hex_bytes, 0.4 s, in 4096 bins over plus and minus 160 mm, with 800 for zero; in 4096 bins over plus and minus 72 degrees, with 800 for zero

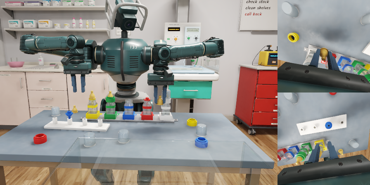R -271 192 897, 1 100 0, -100 1 6, 27. L 97 235 875, 0 100 0, -100 0 -5, 25. Base. Camera 354, 0 22 98, 100 -1 0

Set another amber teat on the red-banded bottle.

A0A964A52800800800C0E4FEA2D6EF8037FF824D2F800800800
